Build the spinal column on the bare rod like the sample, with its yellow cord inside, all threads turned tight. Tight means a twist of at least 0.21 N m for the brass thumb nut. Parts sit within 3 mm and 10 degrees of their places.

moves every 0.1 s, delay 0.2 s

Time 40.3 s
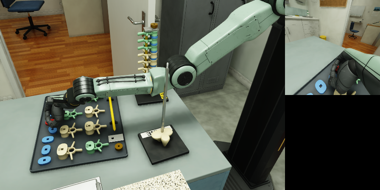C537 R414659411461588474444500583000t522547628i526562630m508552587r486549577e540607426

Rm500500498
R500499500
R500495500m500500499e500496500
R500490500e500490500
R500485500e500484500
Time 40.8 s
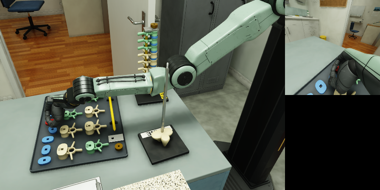C537 R414658411461588474444500583000t522547628i525562630m508552583r486550573e540606426

R500481500e500481500
R500477500e500481500
R500476500i500499499e501482500
R501479500e501482500
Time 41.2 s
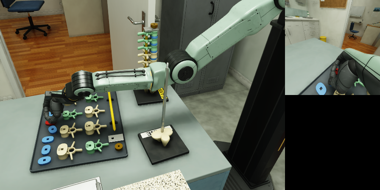C537 R414652411461588474444500583000t522547628i525562630m508553583r486550573e540601426

R500481500e500481500
R500482500e500481500
R500481500e500481500
R500482500t500501499e500481500
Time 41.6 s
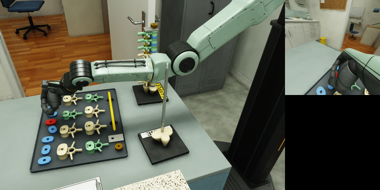C537 R414641411461588474444500583000t522547628i525563630m508553583r486550573e540590426

R500482500e500481500
R500480500e500481500
R500480500e500481500
R500482500e500481500
